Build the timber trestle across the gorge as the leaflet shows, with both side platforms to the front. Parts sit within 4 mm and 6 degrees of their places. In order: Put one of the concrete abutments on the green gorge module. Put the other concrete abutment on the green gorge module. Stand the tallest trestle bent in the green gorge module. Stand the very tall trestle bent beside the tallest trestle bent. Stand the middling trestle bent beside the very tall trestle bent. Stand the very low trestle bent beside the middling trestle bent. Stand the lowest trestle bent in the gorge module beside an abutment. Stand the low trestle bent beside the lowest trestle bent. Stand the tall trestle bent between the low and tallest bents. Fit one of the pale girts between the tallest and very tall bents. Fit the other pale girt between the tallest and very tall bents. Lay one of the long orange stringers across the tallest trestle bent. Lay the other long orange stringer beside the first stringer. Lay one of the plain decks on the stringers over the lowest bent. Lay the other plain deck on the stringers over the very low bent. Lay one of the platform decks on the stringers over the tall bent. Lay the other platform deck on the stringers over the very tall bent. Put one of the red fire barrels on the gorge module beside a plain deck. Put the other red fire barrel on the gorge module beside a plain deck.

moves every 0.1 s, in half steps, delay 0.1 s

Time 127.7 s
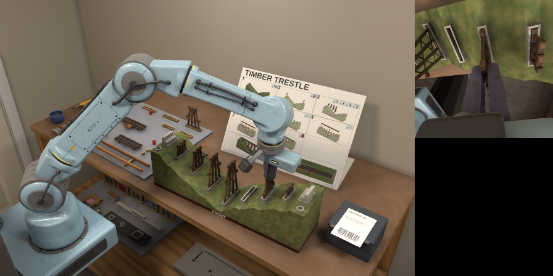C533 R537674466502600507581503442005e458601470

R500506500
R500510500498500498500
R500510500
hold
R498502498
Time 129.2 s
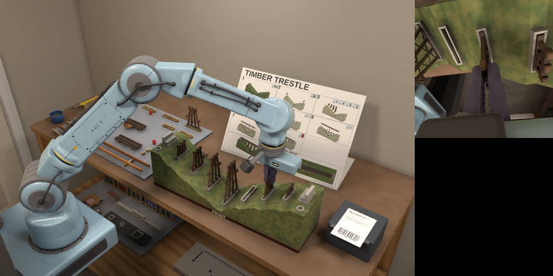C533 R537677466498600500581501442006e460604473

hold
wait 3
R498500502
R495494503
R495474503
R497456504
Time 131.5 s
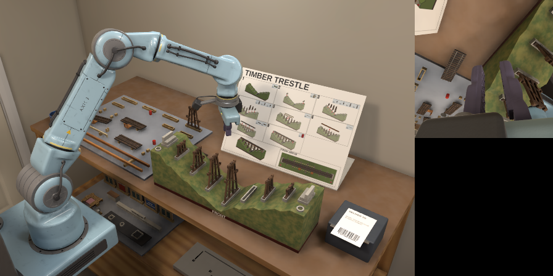C533 R509674529499600500512500401018e434597508

R456514595500536500500
R459514594500538500500
R458512596500538500500
R458512598500536500500
R458512598502536500500
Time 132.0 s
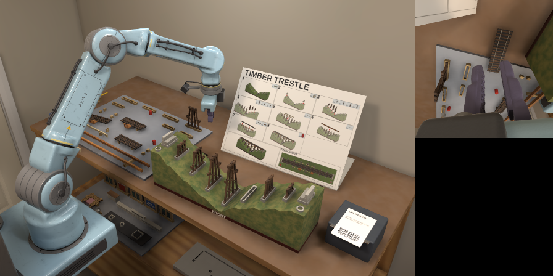C533 R498677552500600500480500402018e428601519

R457514593502536500500
R456514595500538500500
R459512590500536500500
R465512581500532500500
R474508560500524500500
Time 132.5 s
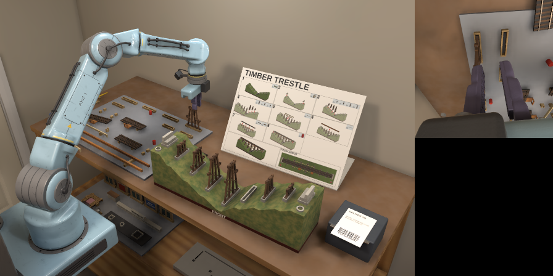C533 R486681578500600500448500415018e421610533

R482506539502514500500
R493502517502506500500
hold
hold
R500500500
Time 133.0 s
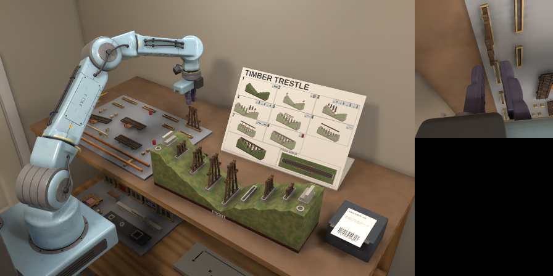C533 R482682588500600500437500422018e419615538

R500502500
R503508495
R506516489e497506505
R506522491e497508505
R501524496
R501522496
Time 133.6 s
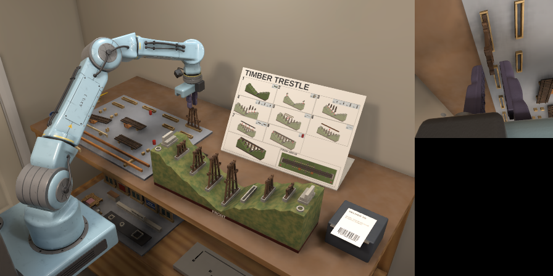C533 R483685586500600500437500422018e419616539

R498522498
R498516500
R496508497
hold
hold
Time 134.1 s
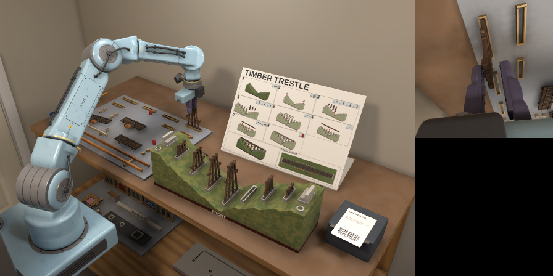C533 R483690586500600500437500422018e419617540

hold
R500500500500500500482
hold
hold
hold
hold
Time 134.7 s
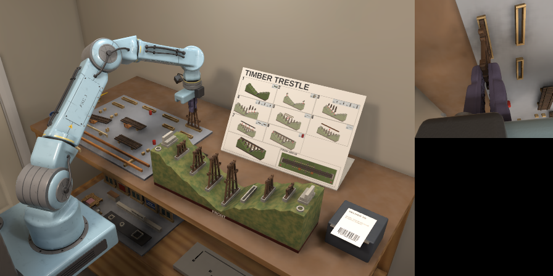C533 R483690585500600500437500422005e419617540

hold
hold
hold
R500478500
R501458496
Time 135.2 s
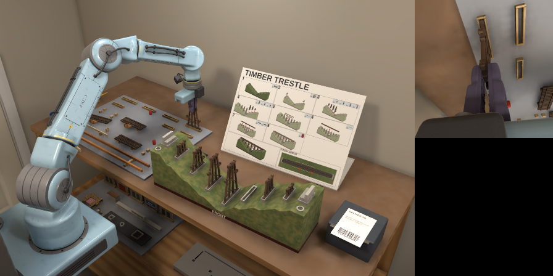C533 R482690585500600500437500422005e419617540

R508450479500492500500
R517454458500482500500
R526452434500472500500
R532452413500466500500
R538458404500464502500
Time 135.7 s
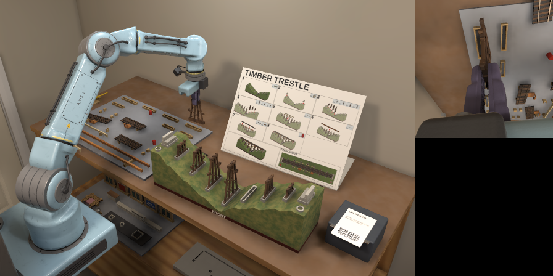C533 R487676574500600500451500413005e420609532

R538460402500464502500
R538460402498464500500
R536460401498462500500
R536462403500464500500
R538462404500464500500
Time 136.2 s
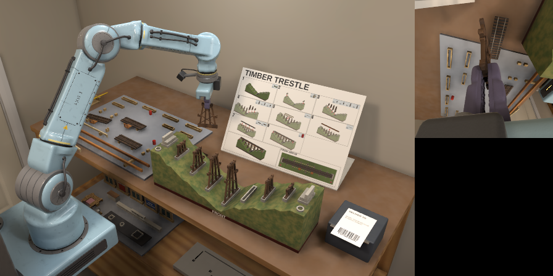C533 R497665548499600500484500401005e425597515

R539460400500462500500
R539462400500462500500
R537464399500464500500
R536464401500464500500
R539466400500462500500
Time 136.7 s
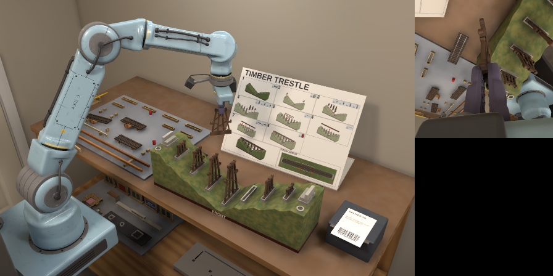C533 R508655520499600500519501402005e430591499

R539470400500462500500
R539474398500464500500
R539480398500464500500
R539494400500464500500
R538512406500464500500
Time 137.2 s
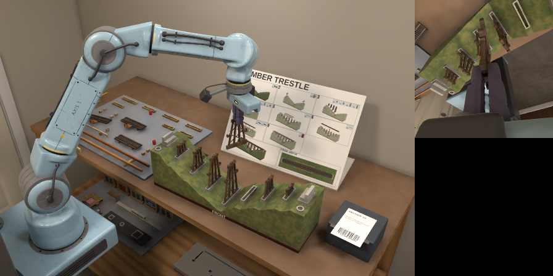C533 R518648493498600500551501414005e438590486

R531546418500464500500
R524574440500464498500e530516484
R516590462500466498500
R508590481500470500500
R502572492500478500500
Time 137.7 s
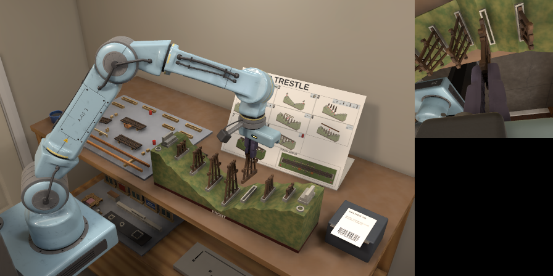C533 R525665476498600501577502436005e446594479

R500546498500490500500
R500520500500496500500
hold
hold
hold
R500504500
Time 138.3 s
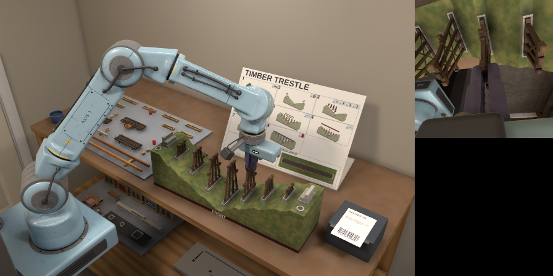C533 R525674475497600500582502442005e450596479

R498508500
R498510500
R500512500
R500514500
R500514500
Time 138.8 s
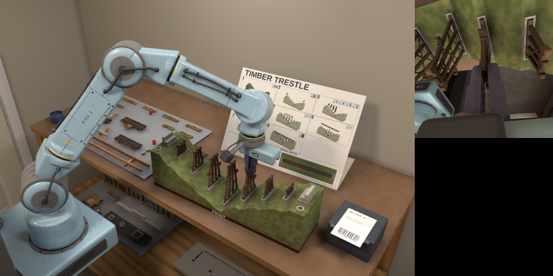C533 R525676475497600501582502442005e450596479

hold
R500502500
hold
hold
R500502500500500500514
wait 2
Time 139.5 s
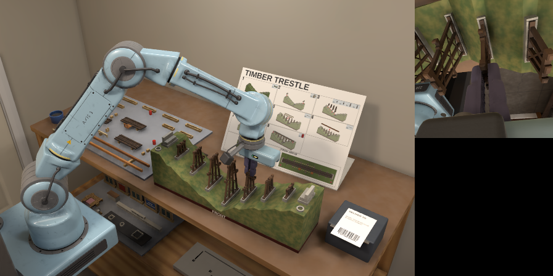C533 R525678475498600500582502442008e450597479

hold
hold
R500498500
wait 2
R498500502
R495500505
R495500505
hold
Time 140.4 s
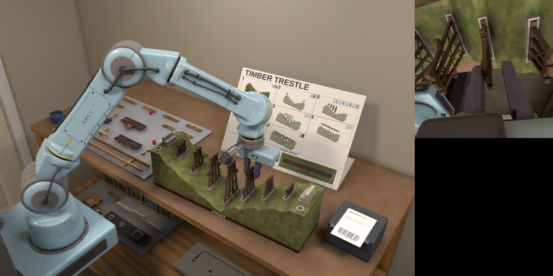C533 R524678475498600500582502442020e450596479

hold
hold
R498476502500502500500
R491452506500506500496
R469444524500514500500
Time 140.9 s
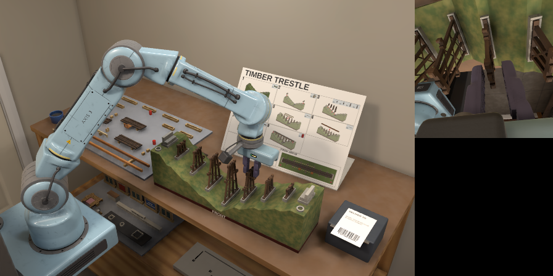C533 R524674476498600501581502441020e447594479

R446452544500522500500
R429464559498526500500
R419476567498528500500
R414484572500530500500
R414488572500530500500
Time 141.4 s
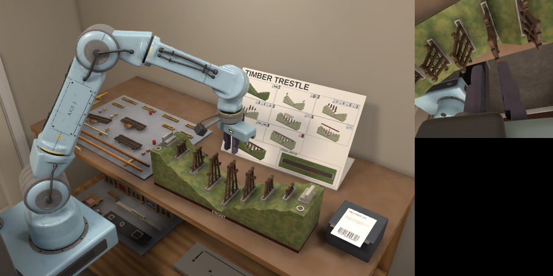C533 R509664488499600500568501427016e433586483

R416492571500530500500
R416494573500530500500
R414496572500530502500
R414500572500530502500
R414506572500530500500
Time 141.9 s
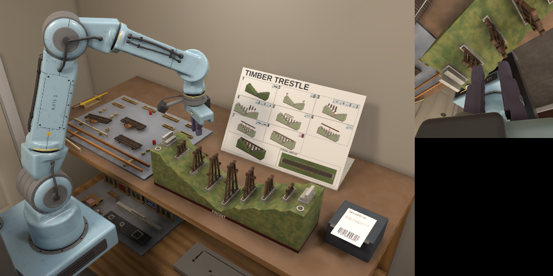C533 R485662508499600500544500410016e414579483

R414510572500530500500
R416514571500530500500
R416518571502530500500
R414522570502530502500
R414526570500530502500
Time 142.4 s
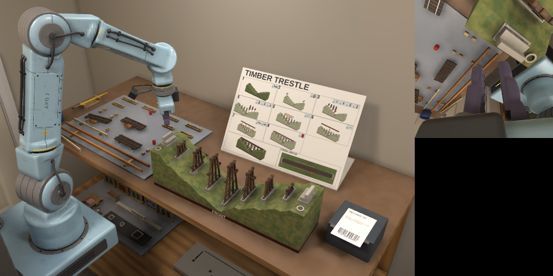C533 R462665527500600500517500402016e404577483

R419530569500530500500
R419532567500530500500
R419538569500532502500e479508543
R419542569500532500500e476510550
R421544566502530500500
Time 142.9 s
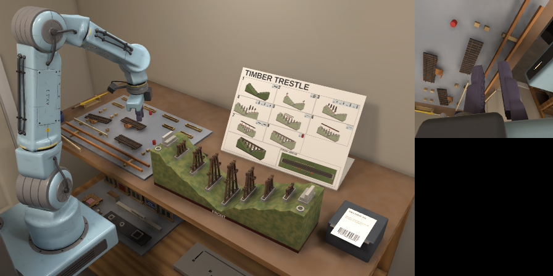C533 R439674546499600500488499401016e399578491

R422544564502530500500
R421546566500530500500
R421548568500530500500
R424550564502530502500
R424550562502530502500
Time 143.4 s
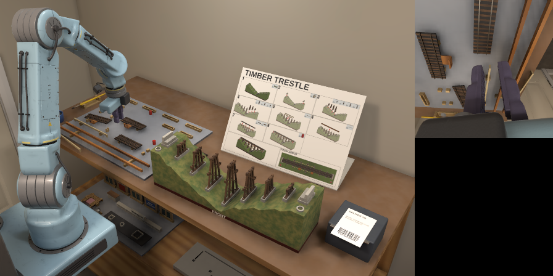C533 R415688565500600500458500409016e390585510

R428550561500528500500
R438546553500526500500
R456540538500520500500
R473528521502512500500
R490514510
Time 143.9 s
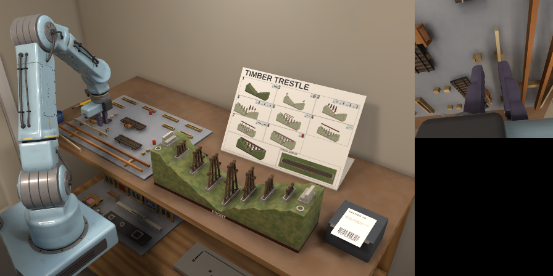C533 R399699578500600499439500421016e381593521

hold
hold
hold
R482502507
R464506515
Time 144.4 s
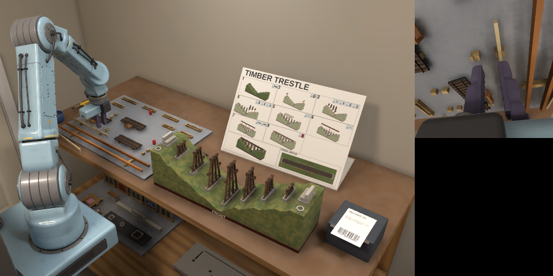C533 R398701580500600500438500422016e381594523

R451508521
R449508522500502500500
R460506518
R473506513
R484512507
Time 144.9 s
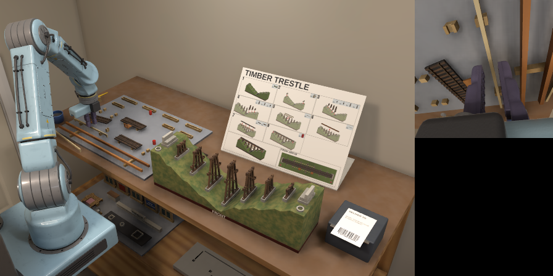C533 R387703584500600500437500422016e374597525

R491520502
R498520500
R500516500
R498510498
hold
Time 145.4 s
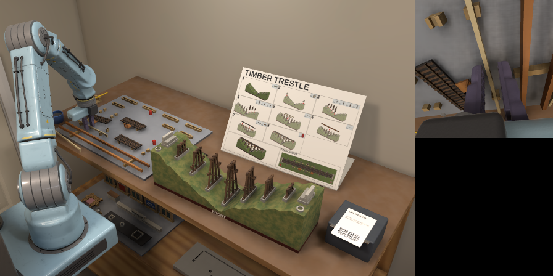C533 R384707585500600500437500422016e373599528

R498500498
R498500500500500502484
hold
R502500500500500500500
hold
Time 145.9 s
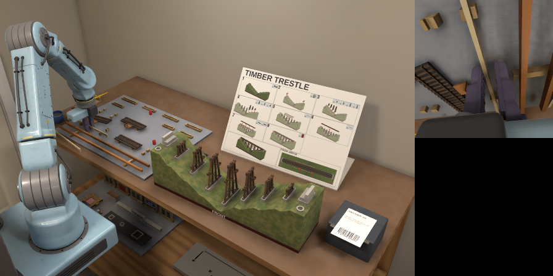C533 R384708585500600500437500422007e373599528

hold
hold
hold
hold
R502480500
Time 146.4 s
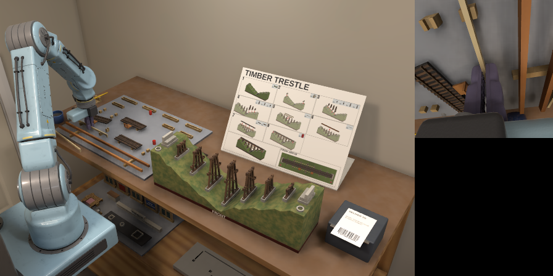C533 R384708585500600500437500422003e373599528

R504460499
R519442487
R538436473
R560434457500498500500
R572442447
